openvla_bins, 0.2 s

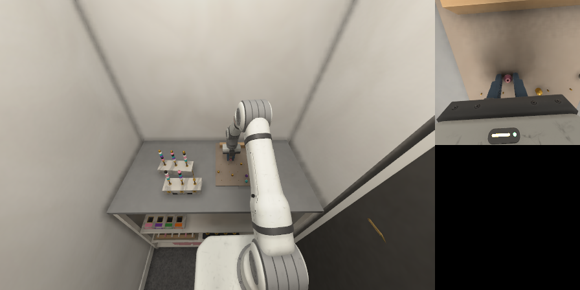R 88 93 983, 0 72 69, 100 -2 2, 23. Base. Camera 1617, 0 -72 -69

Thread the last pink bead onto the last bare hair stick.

128 128 128 128 128 128 36 128 128 128
